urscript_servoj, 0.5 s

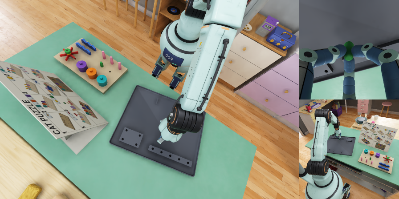R joints -22 42 84 -4 46 -30, 519 218 88, 1 1 -100, 58 81 1, 10, tips 0 -13 144, 10 7 144, -11 6 144. Torso joints 274. Base. Camera 697 154 688, -41 -13 -90, -57 81 14
servoj([-0.3826, 0.7402, 1.4679, -0.0673, 0.7982, -0.5207])
rq_move(238)
set_thumb([0.000, -0.013, 0.144])
set_index([0.010, 0.007, 0.144])
set_middle([-0.011, 0.006, 0.144])
set_torso([0.274])
set_base([0.000, 0.000, 0.0000])

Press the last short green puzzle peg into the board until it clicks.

servoj([-0.1991, 0.5946, 1.7427, -0.0481, 0.6668, -0.7029])
rq_move(255)
set_thumb([0.000, 0.003, 0.135])
set_index([-0.010, -0.005, 0.130])
set_middle([0.009, -0.005, 0.130])
